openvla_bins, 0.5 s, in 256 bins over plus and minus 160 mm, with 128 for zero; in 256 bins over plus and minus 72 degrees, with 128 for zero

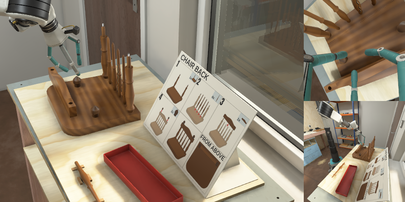R -283 -122 1762, 29 63 72, -54 73 -42, 49, tips 0 -25 199, 29 17 200, -30 17 200. Base. Camera 1018, 0 -84 -54

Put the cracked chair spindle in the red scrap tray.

154 133 121 132 124 81 23 128 138 125 114 120 124 142 120 124 128 128 128
